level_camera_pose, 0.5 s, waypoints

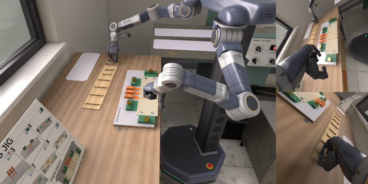R -155 748 1380, 0 100 0, -10 0 -100, 4, tips 18 32 106, 18 59 107, 6 43 71, -10 40 63, -21 39 57. L 83 582 703, 0 100 0, 41 0 -91, 25, tips 16 -19 107, 16 -74 108, 6 -44 74, -10 -40 66, -21 -39 59. Base. Camera 1578, 0 60 80, 100 -1 0
R461687595500600500490500400004t500500500i500500500m500500500r500500500l500500500 L521645426500600500541500409025t500500500i500500500m500500500r500500500l500500500 B500500500

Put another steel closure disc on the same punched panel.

R461681595500600500490500400000t500503498i501496499m500500496r500501496l500501497 Li500500499l501500499
